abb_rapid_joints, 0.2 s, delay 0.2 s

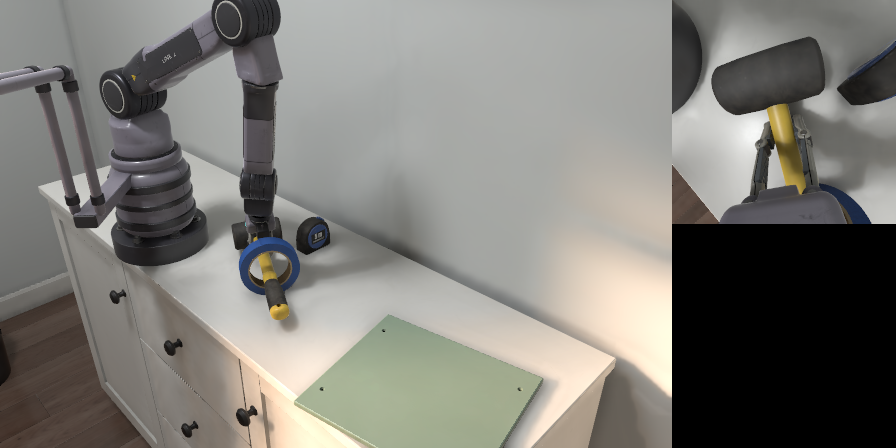R joints 34 59 129 55 19 -16, 238 -96 37, -12 39 -91, 96 28 0, 22. Camera 441 -1123 644, -4 88 -47, 100 3 -3
MoveAbsJ [33.7,58.7,129.2,54.8,18.6,-16.1], vmax, fine, tool0;
g_MoveTo 21.7;

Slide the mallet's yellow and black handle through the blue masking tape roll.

MoveAbsJ [34.1,61.5,127.4,56.7,18.0,-18.5], vmax, fine, tool0;
g_MoveTo 55.8;
